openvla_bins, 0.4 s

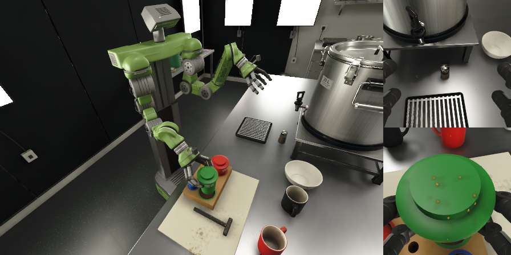R 58 215 729, 63 77 -6, -66 50 -56, 69, tips 18 -44 146, 18 41 147, -18 34 146, -18 -36 146. L 385 -227 929, 68 73 -4, -60 52 -61, 110, tips 18 63 147, 18 -63 147, -18 -63 147, -18 63 147. Base. Camera 751, -8 -79 -60

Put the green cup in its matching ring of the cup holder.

126 134 130 128 128 128 109 128 128 128 128 128 128 128 128 128 128 128 128 128 128 128 128 128 128 223 128 128 128 128 128 128 128 128 128 128 128 128 128 128 128
